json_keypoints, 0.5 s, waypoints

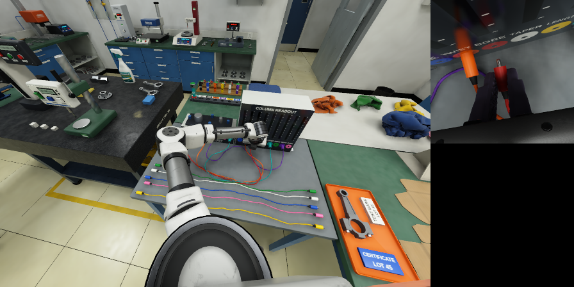R 772 -256 57, 40 -13 -91, -32 -95 -1, 14. Base. Camera 248 -6 677, 67 -5 -74, -8 -100 0
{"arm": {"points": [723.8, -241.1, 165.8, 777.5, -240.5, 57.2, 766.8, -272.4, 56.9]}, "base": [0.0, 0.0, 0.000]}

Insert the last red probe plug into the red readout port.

{"arm": {"points": [754.5, -253.3, 167.8, 805.5, -256.4, 58.8, 800.1, -275.6, 58.6]}, "base": [-0.2, 0.1, 0.000]}
